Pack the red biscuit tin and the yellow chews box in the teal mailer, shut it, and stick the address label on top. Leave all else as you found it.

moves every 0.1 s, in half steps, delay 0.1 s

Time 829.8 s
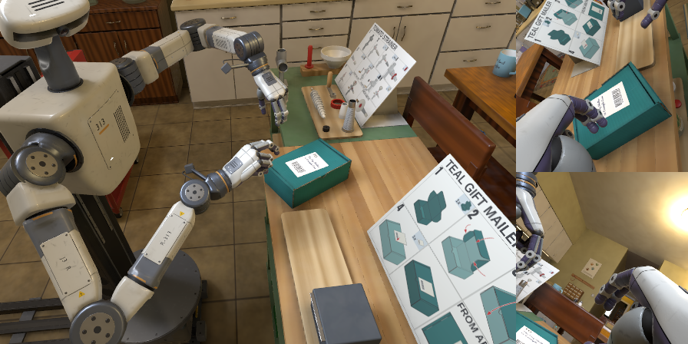C542 R502643421572550549542413528046t515516625i523577625m506577625r490540566l479539560e417664322 L506645479506600505439500579065t515493625i523414625m506414625r490460567l479461560e440608561

hold
hold
R498498499 L500500500
hold
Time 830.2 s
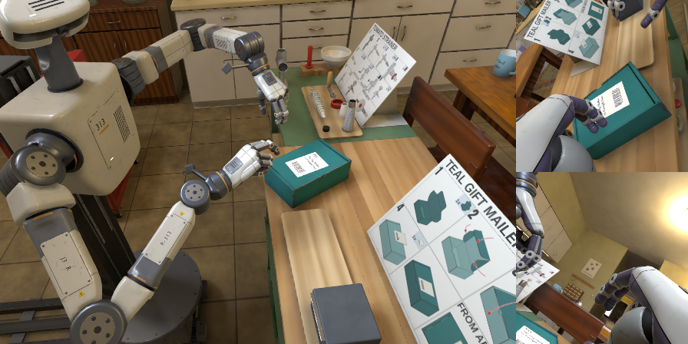C542 R502643421572550549542413528046t515516625i523577625m506577625r490540566l479539560e417664322 L506645479506600505439500579065t515493625i523414625m506414625r490460567l479461560e440608561

hold
hold
hold
R500500500
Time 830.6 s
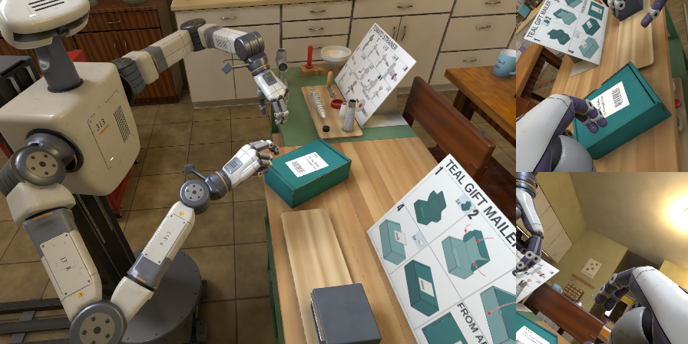C542 R502643421572550549542413528046t515516625i523577625m506577625r490540566l479539560e417664322 L506645479506600505439500579065t515493625i523414625m506414625r490460567l479461560e440608561

hold
hold
hold
hold
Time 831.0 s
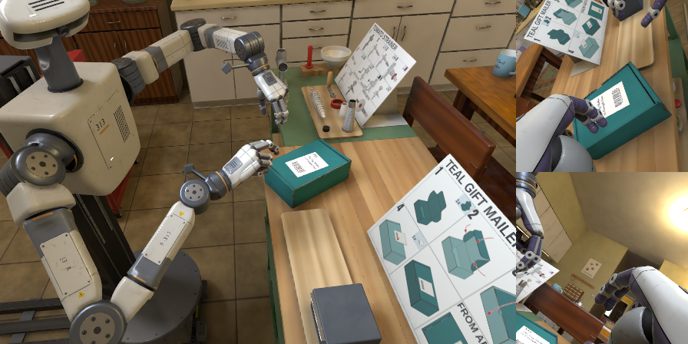C542 R502643421572550549542413528046t515516625i523577625m506577625r490540566l479539560e417664322 L506645479506600505439500579065t515493625i523414625m506414625r490460567l479461560e440608561

hold
hold
hold
hold
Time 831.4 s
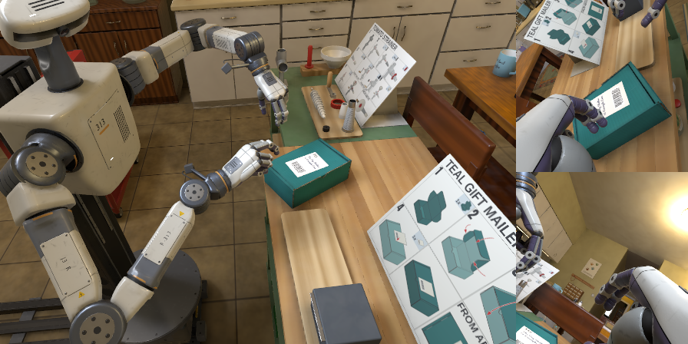C542 R502643421572550549542413528046t515516625i523577625m506577625r490540566l479539560e417664322 L506645479506600505439500579065t515493625i523414625m506414625r490460567l479461560e440608561

done
